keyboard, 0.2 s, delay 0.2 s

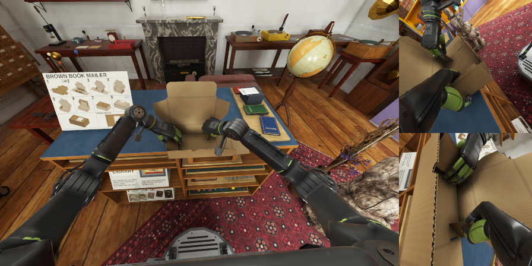R 54 505 464, 8 89 45, -85 -17 49, 0, tips 12 42 121, 16 53 126, 6 45 63, -10 43 56, -22 42 51. L -149 529 419, -1 100 7, -100 0 -5, 38, tips 16 -39 122, 21 -92 126, 4 -90 126, -12 -96 122, -28 -94 108. Base. Head -4 47. Camera 1393, 0 73 68, 100 0 0

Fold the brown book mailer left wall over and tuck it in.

L> r1 x17 thumb 1 -3 -1 index 0 3 0 middle 0 2 0
